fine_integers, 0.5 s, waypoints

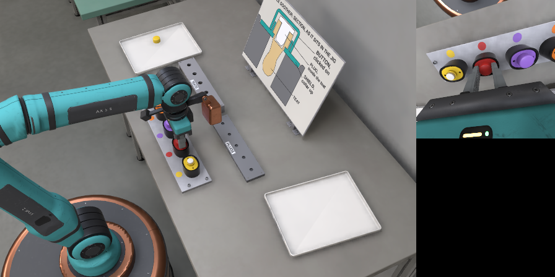R 401 116 910, 0 0 -100, -28 96 0, 27. Camera 407 -778 2003, 6 63 -78, 99 -13 -4
40068,11569,90971,-4364,31072,3,2675

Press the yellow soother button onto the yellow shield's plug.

40044,11544,91765,-4366,31073,7,3975
